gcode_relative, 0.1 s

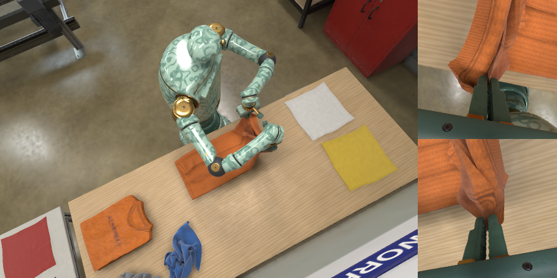R 506 -238 1007, 0 -1 -100, 70 71 0, 6. L 358 -89 1008, 1 0 -100, -70 -71 -1, 4. Base. Camera 457 -669 2189, -20 31 -93, 94 33 -9

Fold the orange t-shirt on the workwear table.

T1 G91 G1 X0.0 Y0.0 Z0.0 A0.0 B0.0 C0.0 S7.3
T2 G91 G1 X0.0 Y0.0 Z0.0 A0.0 B0.0 C0.0 S0.7
M100 (base) -13.1 -13.6 0.0
